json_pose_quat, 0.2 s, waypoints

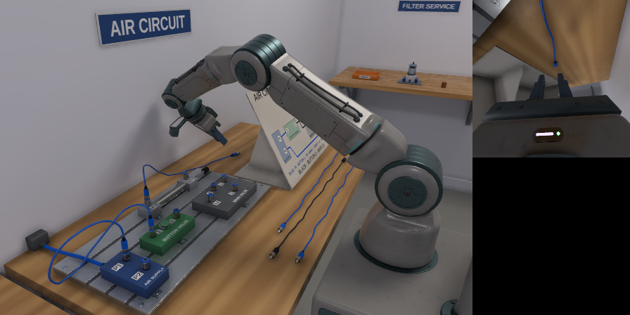R 633 -235 82, -29 -57 -77, 89 -46 1, 25. Base. Camera 49 715 516, 44 -80 -41, -88 -48 0
{"arm": {"position": [0.633, -0.235, 0.082], "rotation": [0.181, 0.804, 0.486, -0.291], "gripper": 0.025}, "base": [0.000, 0.000, 0.000]}

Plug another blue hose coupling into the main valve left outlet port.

{"arm": {"position": [0.636, -0.251, 0.069], "rotation": [0.209, 0.778, 0.503, -0.313]}}
